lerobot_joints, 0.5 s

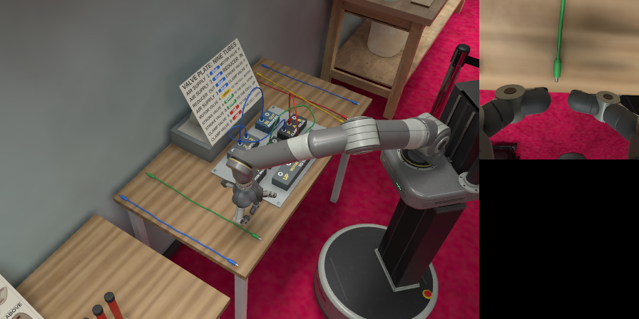R joints -24 60 -41 79 24 76 86, 684 13 953, -10 10 -99, -71 -70 0, 16, tips 0 -20 158, 30 124 157, 0 19 160, -30 125 157. Torso joints 862. Base. Camera 921 963 2344, -14 -66 -74, -98 20 0
{"j1.pos": -23.6, "j2.pos": 59.6, "j3.pos": -40.9, "j4.pos": 79.2, "j5.pos": 23.8, "j6.pos": 76.2, "j7.pos": 86.2, "grip.pos": 10, "thumb_x.pos": 0.0, "thumb_y.pos": -20.4, "thumb_z.pos": 157.8, "index_x.pos": 30.3, "index_y.pos": 124.5, "index_z.pos": 156.8, "middle_x.pos": 0.0, "middle_y.pos": 18.6, "middle_z.pos": 159.8, "ring_x.pos": -30.3, "ring_y.pos": 124.5, "ring_z.pos": 156.9, "t1.pos": 861.5, "forward.pos": 0.0, "left.pos": 0.0, "turn_left.pos": 0.0}

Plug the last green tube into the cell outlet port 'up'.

{"j1.pos": -14.9, "j2.pos": 72.1, "j3.pos": -35.3, "j4.pos": 63.5, "j5.pos": 19.5, "j6.pos": 90.1, "j7.pos": 84.9, "grip.pos": 10, "thumb_x.pos": 0.0, "thumb_y.pos": -20.2, "thumb_z.pos": 157.8, "index_x.pos": 30.3, "index_y.pos": 124.5, "index_z.pos": 156.7, "middle_x.pos": 0.0, "middle_y.pos": 18.3, "middle_z.pos": 159.7, "ring_x.pos": -30.3, "ring_y.pos": 124.1, "ring_z.pos": 157.0, "t1.pos": 861.6, "forward.pos": 0.2, "left.pos": 0.0, "turn_left.pos": 0.0}
